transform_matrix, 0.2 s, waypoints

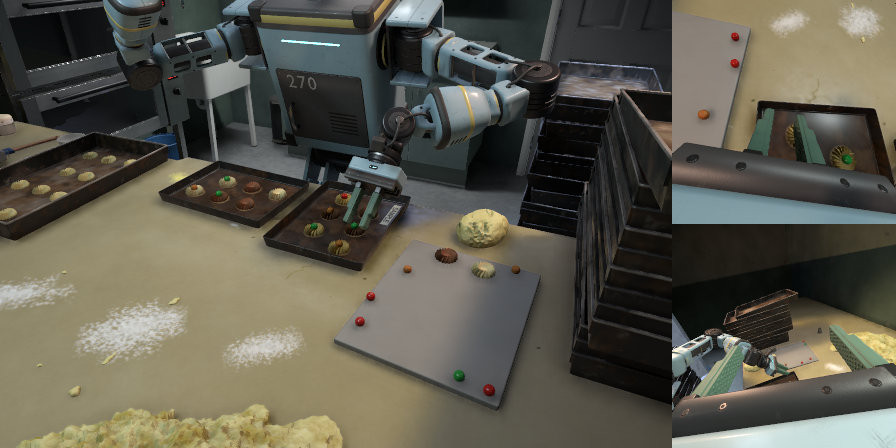R 470 -76 513, 27 96 -7, 96 -27 6, 110. L 521 306 85, 71 -10 -69, -14 -99 -1, 26. Base. Camera 1246 623 546, -77 -39 -51, -44 90 -1
right matrix: -0.039 0.961 0.275 0.470 0.085 -0.271 0.959 -0.076 0.996 0.061 -0.071 0.513; gripper: 0.110
left matrix: 0.685 -0.143 0.714 0.521 -0.103 -0.990 -0.099 0.306 0.721 -0.006 -0.693 0.085; gripper: 0.026
base: 0.000 0.000 0.000

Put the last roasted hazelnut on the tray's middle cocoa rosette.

left matrix: 0.698 -0.030 0.715 0.531 -0.022 -1.000 -0.020 0.360 0.716 -0.002 -0.699 0.082
